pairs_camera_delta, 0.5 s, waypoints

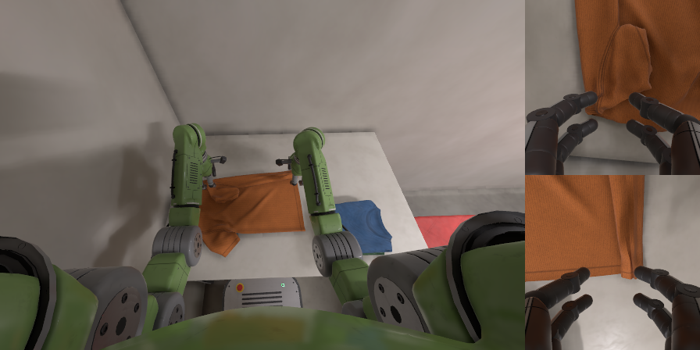R 137 -3 802, -1 37 93, -7 -93 37, 50, tips 18 -33 147, 18 33 147, -18 33 147, -18 -33 147. L -219 20 793, 1 53 85, 12 84 -53, 35, tips 19 26 146, 18 -25 147, -18 -25 146, -18 25 146. Base. Head -3 58. Camera 779, 0 -53 -85

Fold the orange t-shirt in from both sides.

R: position x=+0 y=+30 z=-18 rotation rx=-2.6 ry=+0.3 rz=+0.4 grip=+1 thumb thumb_x=+0 thumb_y=+0 thumb_z=+0 index index_x=+0 index_y=+0 index_z=+0 middle middle_x=+0 middle_y=+0 middle_z=+0 ring ring_x=+0 ring_y=+0 ring_z=+0 | L: position x=+14 y=+39 z=-25 rotation rx=+0.1 ry=+0.6 rz=+1.0 grip=+2 thumb thumb_x=+0 thumb_y=+1 thumb_z=+0 index index_x=+0 index_y=-1 index_z=+0 middle middle_x=+0 middle_y=-1 middle_z=+0 ring ring_x=+0 ring_y=+1 ring_z=+0 | base forward=+0 left=+0 turn_left=+0.0
